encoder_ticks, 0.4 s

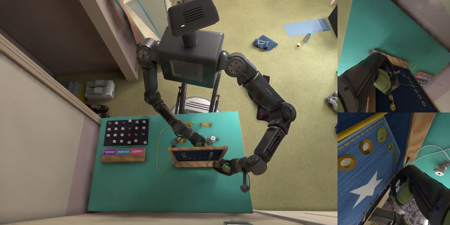R joints 19 3 -53 96 47 -34 143, 403 220 172, 22 91 37, 21 32 -92, 0, tips 19 38 106, 19 52 108, 6 45 63, -10 43 56, -22 41 51. L joints 38 56 -33 94 98 -81 106, 475 227 199, -1 -97 -25, -16 -24 96, 5, tips 17 -32 106, 18 -62 108, 7 -43 74, -10 -40 66, -22 -39 59. Torso joints 438. Base. Camera 642 204 1206, -35 -25 -91, -30 94 -14
2263,2086,1448,3145,2578,1660,3680,0,19,38,106,19,52,108,6,45,63,-10,43,56,-22,41,51,2481,2690,1670,3115,3167,1132,3251,5,17,-32,106,18,-62,108,7,-43,74,-10,-40,66,-22,-39,59,438,0,0,2048

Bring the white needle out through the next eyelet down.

2263,2086,1448,3145,2578,1660,3680,0,19,48,101,21,42,102,6,45,62,-10,42,56,-21,41,52,2460,2678,1660,3131,3145,1162,3266,5,18,-32,106,18,-62,108,6,-44,74,-10,-40,65,-21,-39,59,438,0,0,2048
